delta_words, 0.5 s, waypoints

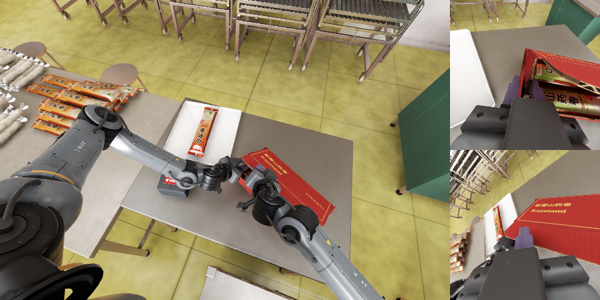R 117 629 294, 5 62 79, 83 41 -38, 0. L 79 753 379, 62 56 55, 67 -1 -75, 26. Base. Head 43 60. Camera 1668, 0 86 51, 100 0 0

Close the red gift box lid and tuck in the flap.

R left 2 down 4 near 1 tipnear 1 tipleft 1 open 1 L left 65 up 44 away 26 tipnear 3 cw 8 open 40 B500500500
